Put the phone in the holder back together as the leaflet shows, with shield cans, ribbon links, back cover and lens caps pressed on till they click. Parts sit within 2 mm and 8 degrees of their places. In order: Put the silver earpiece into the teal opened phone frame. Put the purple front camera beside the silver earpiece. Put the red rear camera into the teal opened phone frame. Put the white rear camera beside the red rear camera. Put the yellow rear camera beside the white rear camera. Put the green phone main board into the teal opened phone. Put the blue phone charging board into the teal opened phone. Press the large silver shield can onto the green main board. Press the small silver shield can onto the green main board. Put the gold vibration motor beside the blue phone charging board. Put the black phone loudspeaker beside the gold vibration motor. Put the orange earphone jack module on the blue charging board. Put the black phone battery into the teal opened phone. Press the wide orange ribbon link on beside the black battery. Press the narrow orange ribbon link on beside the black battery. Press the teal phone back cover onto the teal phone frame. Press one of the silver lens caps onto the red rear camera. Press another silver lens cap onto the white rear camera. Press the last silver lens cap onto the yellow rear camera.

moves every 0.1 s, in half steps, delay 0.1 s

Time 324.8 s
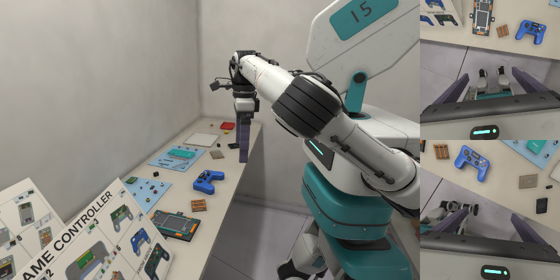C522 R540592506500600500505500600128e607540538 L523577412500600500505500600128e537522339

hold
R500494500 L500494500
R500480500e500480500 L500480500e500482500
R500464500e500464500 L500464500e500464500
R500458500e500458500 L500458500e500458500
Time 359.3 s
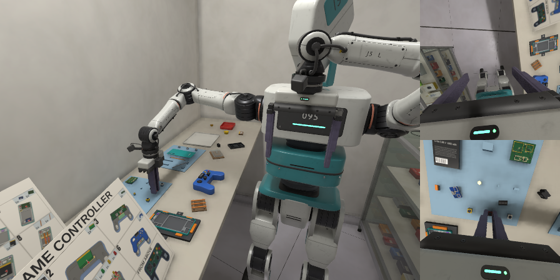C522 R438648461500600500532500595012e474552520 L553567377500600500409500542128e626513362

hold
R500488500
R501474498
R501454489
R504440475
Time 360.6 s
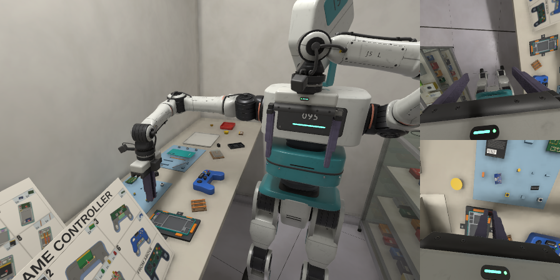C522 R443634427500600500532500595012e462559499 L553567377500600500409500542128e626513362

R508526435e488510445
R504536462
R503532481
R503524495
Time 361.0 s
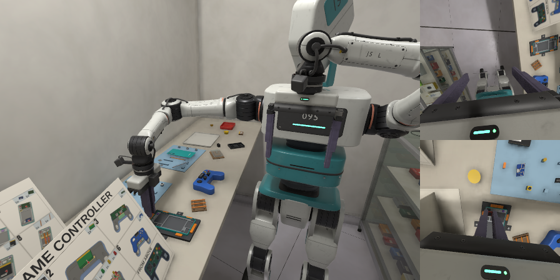C522 R445639412500600501533499594013e459562485 L553567377500600500409500542128e626513363

hold
hold
hold
hold
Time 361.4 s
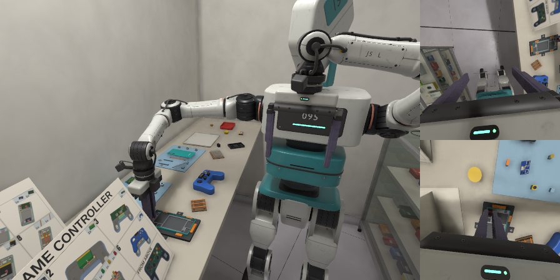C522 R445642411500600500533500594012e459563484 L553567377500600500409500542128e626513363

R500508500
R500518500
R500520500
R500516500
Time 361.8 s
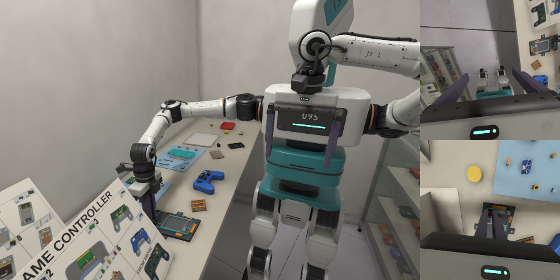C522 R445645411500600500533500594012e459563484 L553567377500600500409500542128e626513363

hold
R499502502
hold
hold
hold
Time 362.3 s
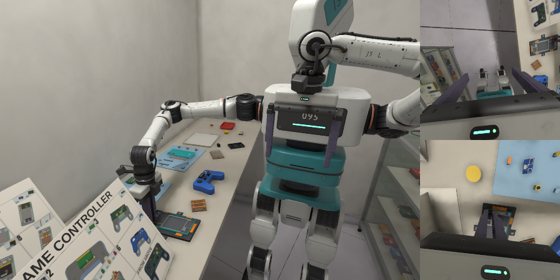C522 R445646412500600500533500594012e459564484 L553567377500600500409500542128e626513363

R500500500500500500503
hold
R500496500
R500492500
R500490500500500500485
hold
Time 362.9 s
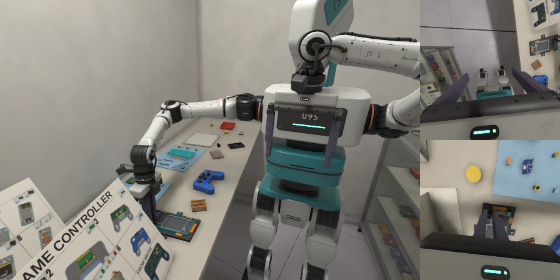C522 R445645412500600500533500594015e459563484 L553567377500600500409500542128e626513363

hold
hold
hold
hold
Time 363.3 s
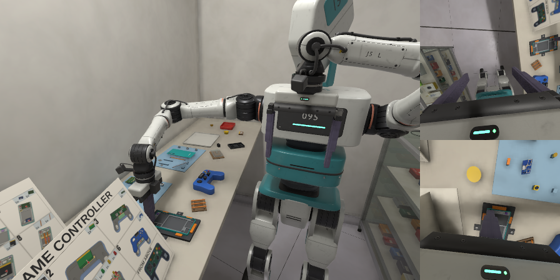C522 R445645412500600500533500594000e459563484 L553567377500600500409500542128e626513363

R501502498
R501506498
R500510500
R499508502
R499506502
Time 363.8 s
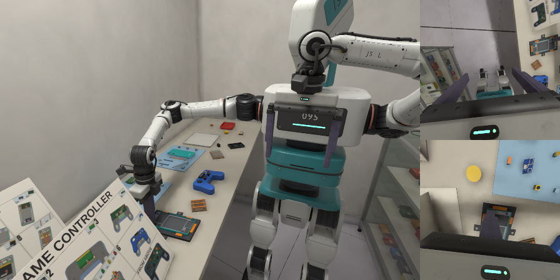C522 R445646411500600500533500594000e459564484 L553567377500600500409500542128e626513363

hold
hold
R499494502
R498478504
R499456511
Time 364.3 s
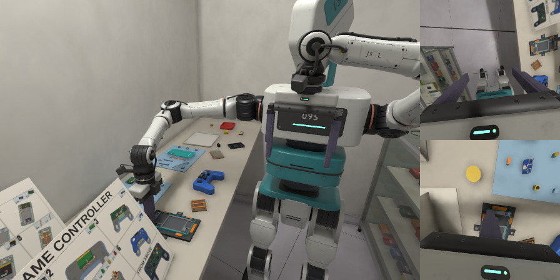C522 R445645412500600500533500594000e459564484 L553567377500600500409500542128e626513363

R500442527500500500525
R498452557
R498472584
R498488597
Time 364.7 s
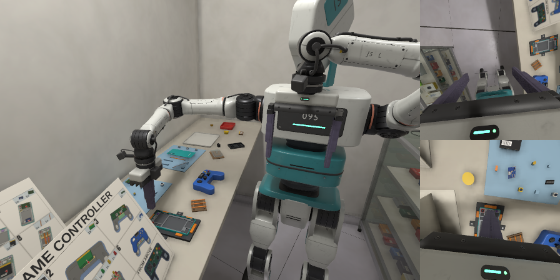C522 R444635421500600500533500594010e461560492 L553567377500600500409500542128e626513362

R498496602
R498500602
R498502602
R497500599
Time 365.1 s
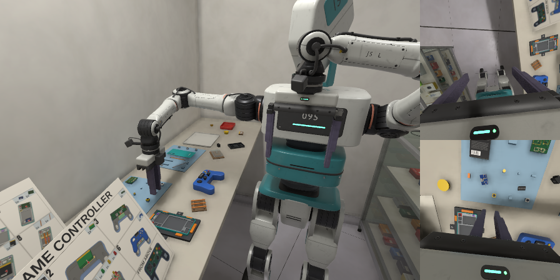C522 R444634444500600500533500594025e468555511 L553567377500600500409500542128e626513362

R497500599e554482572
R498504597
R496508588
R498518571
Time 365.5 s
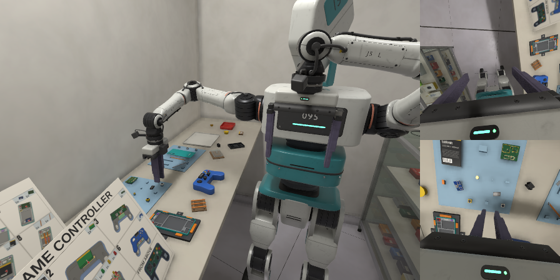C522 R443634466500600500533500594025e480550527 L553567377500600500409500542128e626513362

R498526548
R498524526
R499518511
R501510503
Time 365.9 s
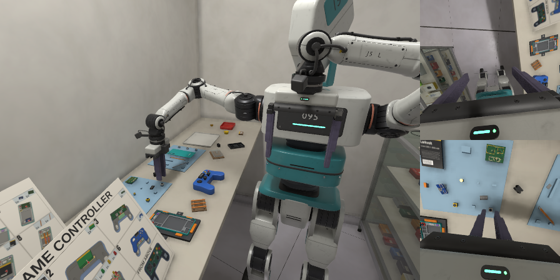C522 R443639475500600500533500594025e485547532 L553567377500600500409500542128e626513362

hold
hold
hold
R498508499500498500500
R498518499
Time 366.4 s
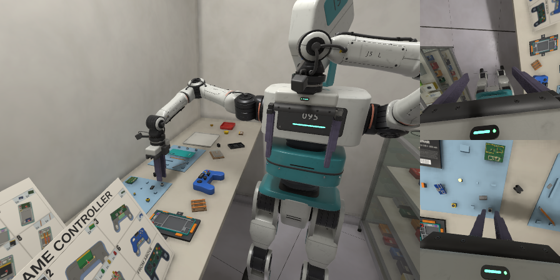C522 R443640475500600500533500594025e485547532 L553567377500600500409500542128e626513362

R500526500500498500500
R500530500e495512497
R500526500e496508498
R500516500
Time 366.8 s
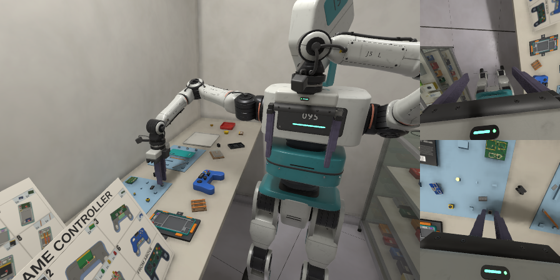C522 R443645475500600500532500595025e483549531 L553567377500600500409500542128e626512362

hold
R500502500
R500500500500500500485
R500500500
hold
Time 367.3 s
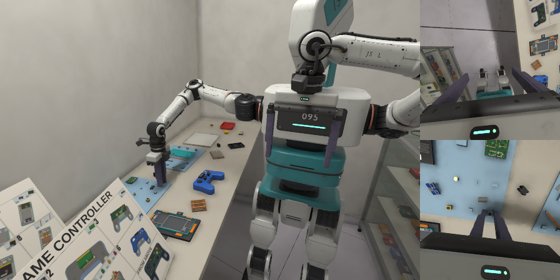C522 R443647475500600500532500595025e483549530 L553567377500600500409500542128e626513363

hold
hold
hold
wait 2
R500488500
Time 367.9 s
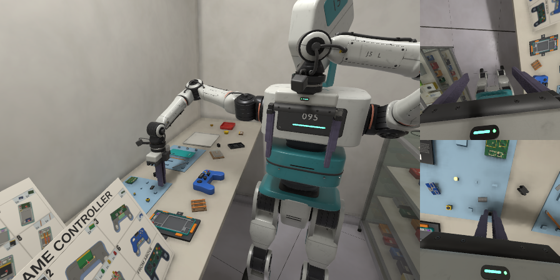C522 R443648475500600500532500595012e483549530 L553567377500600500409500542128e626513363

R499472497
R502452487
R503440472
R505450442
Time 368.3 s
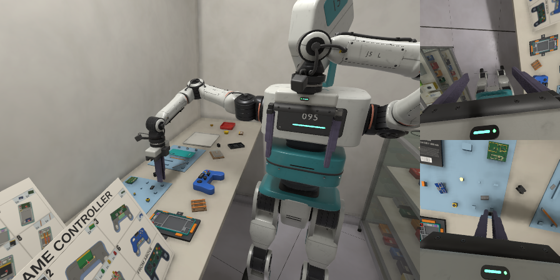C522 R443639473500600500532500595012e484548531 L553567377500600500409500542128e626513363

R508472412
R509490397500500500500
R508498394
R508500394500502500500
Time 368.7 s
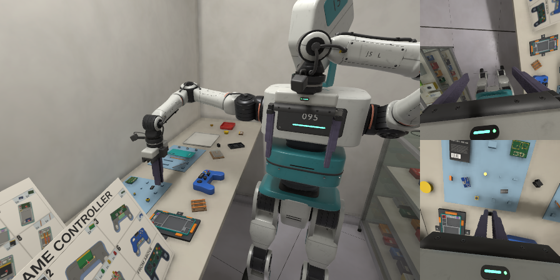C522 R445634453500600500532500595012e476550523 L553567377500600500409500542128e626513363

R508500394
R511500394
R510500395
R508504399e469520415
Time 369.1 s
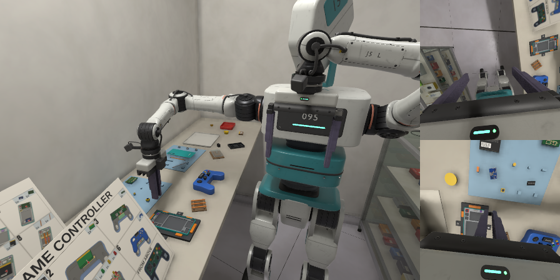C522 R447634430501600501533499594012e465557505 L553567377500600500409500542128e626513363

R508512408497502501500
R505526428
R505538455
R502534479
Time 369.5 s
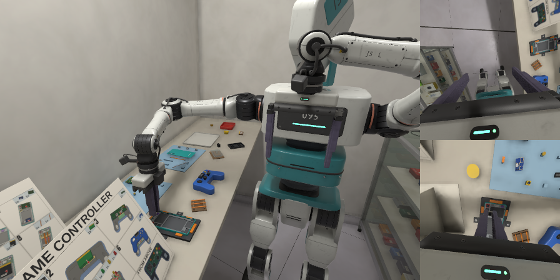C522 R448638412500600500534500594012e460562487 L553567377500600500409500542128e626512362

R499522493
R500510500
hold
hold
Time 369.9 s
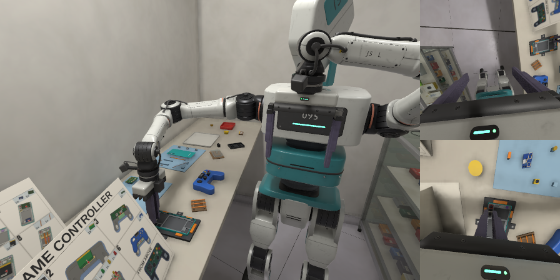C522 R449642410500600500534500594012e459563484 L553567377500600500409500542128e626512362

hold
R500508500
R500518500
R500518500
